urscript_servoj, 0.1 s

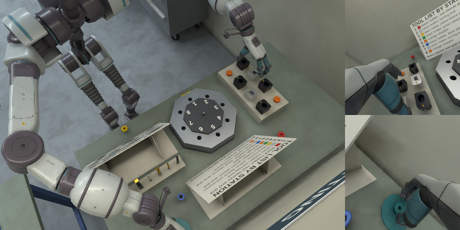R joints 116 36 -116 65 74 -36 45, 969 -290 49, 0 0 -100, 100 1 0, 46, tips 21 25 153, 34 91 154, 9 91 154. L joints 68 75 -39 106 64 -63 29, 718 488 192, 1 -1 -100, -100 0 -1, 119, tips 21 14 152, 30 -130 154, 6 -130 154. Torso joints 453. Base. Camera 1031 -276 1164, -37 28 -89, 71 70 -7
servoj([2.0223, 0.6292, -2.0214, 1.1419, 1.2922, -0.6247, 0.7782]) # right
rq_move(157) # right
set_thumb([0.021, 0.025, 0.153]) # right
set_index([0.034, 0.091, 0.154]) # right
set_middle([0.009, 0.091, 0.154]) # right
servoj([1.1900, 1.3022, -0.6820, 1.8501, 1.1086, -1.1061, 0.4982]) # left
rq_move(0) # left
set_thumb([0.021, 0.014, 0.152]) # left
set_index([0.030, -0.130, 0.154]) # left
set_middle([0.006, -0.130, 0.154]) # left
set_torso([0.453])
set_base([0.000, 0.000, 0.0000])

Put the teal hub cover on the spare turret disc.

servoj([2.0010, 0.6250, -2.0177, 1.1307, 1.2811, -0.6107, 0.7803]) # right
set_thumb([0.022, 0.025, 0.154]) # right
set_index([0.034, 0.092, 0.155]) # right
set_base([0.000, 0.000, 0.0002])
